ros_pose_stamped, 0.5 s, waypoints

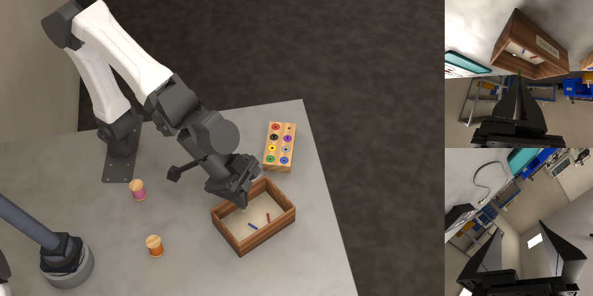R 270 -327 127, 95 27 -14, -18 87 46, 75. L 346 94 87, 58 -30 -76, 46 89 1, 4. Camera 417 -472 1009, -10 60 -79, 100 5 -8
right_pose: {position: {x: 0.2697, y: -0.3275, z: 0.1271}, orientation: {x: 0.079, y: 0.752, z: 0.245, w: 0.607}}
right_gripper: {position: 0.0750}
left_pose: {position: {x: 0.3457, y: 0.0945, z: 0.0871}, orientation: {x: 0.225, y: 0.910, z: -0.080, w: 0.337}}
left_gripper: {position: 0.0036}

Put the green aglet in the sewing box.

left_pose: {position: {x: 0.3438, y: 0.0924, z: 0.0751}, orientation: {x: 0.227, y: 0.917, z: -0.075, w: 0.319}}
left_gripper: {position: 0.0000}
